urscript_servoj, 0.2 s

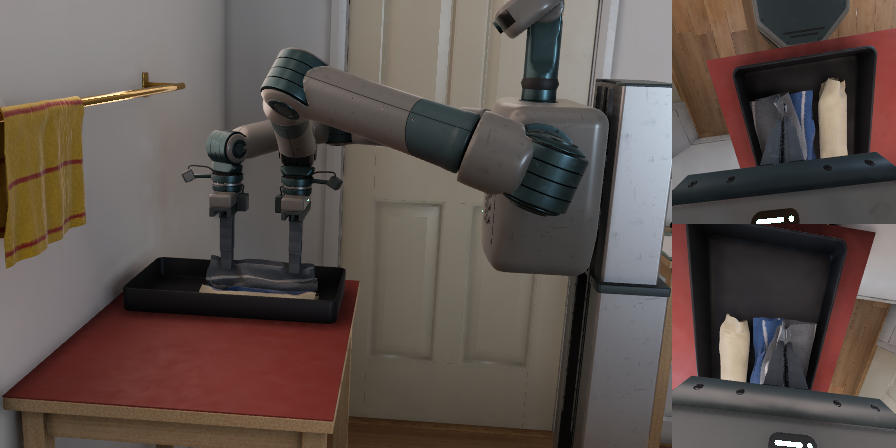R joints 91 30 -97 87 91 -84 -124, 671 -165 65, 0 0 -100, 1 -100 0, 3. L joints 108 -10 -118 88 111 -62 89, 519 -166 66, 1 0 -100, -1 100 0, 3. Torso joints 626. Base. Camera 275 1408 539, 10 -97 -23, -99 -11 3
servoj([1.5850, 0.5282, -1.6864, 1.5265, 1.5850, -1.4585, -2.1577]) # right
rq_move(248) # right
servoj([1.8904, -0.1795, -2.0560, 1.5286, 1.9445, -1.0740, 1.5495]) # left
rq_move(248) # left
set_torso([0.626])
set_base([0.000, 0.000, 0.0000])

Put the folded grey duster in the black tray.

servoj([1.5618, 0.4977, -1.6903, 1.5162, 1.5654, -1.4401, -2.1358]) # right
rq_move(243) # right
servoj([1.8756, -0.1533, -2.0806, 1.5682, 1.9128, -1.0453, 1.5656]) # left
set_base([0.000, 0.000, -0.0001])
